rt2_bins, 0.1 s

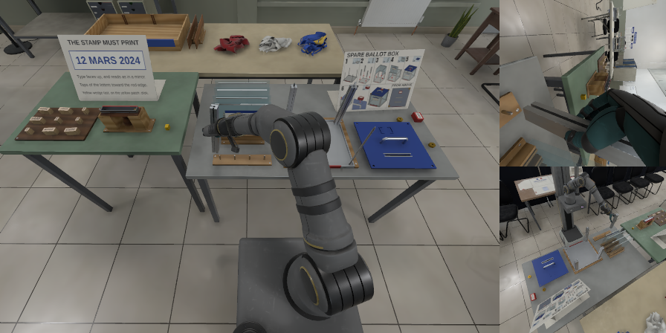R 591 300 195, 62 -2 -79, 3 100 0, 20, tips 17 22 104, 17 55 106, 3 54 105. Base. Head 0 56. Camera 11 160 819, 56 0 -83, 0 -100 0

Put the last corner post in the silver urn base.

0 128 128 133 128 128 128 241 128 128 128 128 128 128 128 128 128 128 128 128 128 128
